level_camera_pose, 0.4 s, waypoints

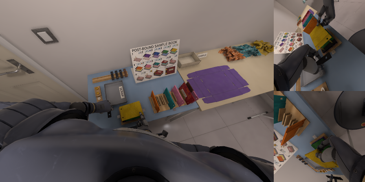R 27 643 145, -33 9 94, 17 99 -4, 0, tips 15 39 124, 22 54 125, 8 54 125, -10 40 63, -20 38 55. L -199 638 171, -4 98 17, -97 0 -26, 10, tips 15 -29 124, 16 -65 125, 7 -43 68, -10 -41 61, -21 -41 55. Base. Head 13 63. Camera 736, 0 89 45, 100 0 0
R507661286467509594517599496000t500500500i500500500m500500500r500500500l500500500 L450660293496598517403500474010t500500500i500500500m500500500r500500500l500500500 B500500500 E500500

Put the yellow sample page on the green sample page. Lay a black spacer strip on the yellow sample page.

R507662286467509594517599496000t504531484i498485494m496484491 L450660293496598517403500475000t500496499i500504499
